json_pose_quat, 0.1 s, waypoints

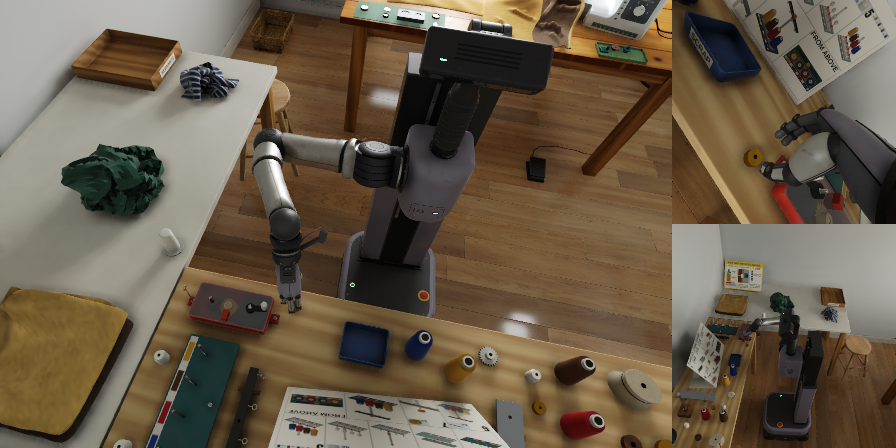R 397 -302 833, -1 2 -100, 98 20 -1, 34, tips 13 16 104, 20 63 105, 5 63 105, -8 34 55. Base. Camera 761 -202 1728, -55 -3 -83, -14 99 6
{"arm": {"position": [0.397, -0.302, 0.833], "rotation": [0.011, -0.632, -0.775, -0.006], "gripper": 0.034, "thumb": [0.013, 0.016, 0.104], "index": [0.020, 0.063, 0.105], "middle": [0.005, 0.063, 0.105], "ring": [-0.008, 0.034, 0.055]}, "base": [0.000, 0.000, 0.000]}

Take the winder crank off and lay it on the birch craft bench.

{"arm": {"position": [0.398, -0.302, 0.854], "rotation": [0.011, -0.628, -0.778, -0.005], "gripper": 0.032, "thumb": [0.013, 0.019, 0.104], "index": [0.020, 0.061, 0.105], "middle": [0.005, 0.062, 0.105], "ring": [-0.008, 0.034, 0.054]}, "base": [0.000, 0.000, -0.001]}
